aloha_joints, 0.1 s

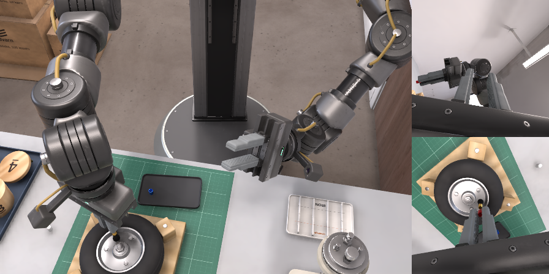R joints 77 -2 1 16 -23 -92 -125, 751 -211 921, 1 0 -100, -51 -86 -1, 8. L joints 61 15 -107 65 61 9 -27, 682 -4 1020, 55 -68 49, -49 21 85, 24. Torso joints 718. Camera 1071 -41 1554, -62 -1 -78, -1 100 -1
[1.069, 0.269, -1.859, 1.138, 1.070, 0.153, -0.479, 0.22, 1.338, -0.028, 0.012, 0.279, -0.401, -1.612, -2.176, 0.07, 0.718]

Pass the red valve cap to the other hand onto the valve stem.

[1.069, 0.269, -1.859, 1.140, 1.071, 0.153, -0.480, 0.22, 1.336, -0.030, 0.003, 0.258, -0.373, -1.589, -2.199, 0.00, 0.718]
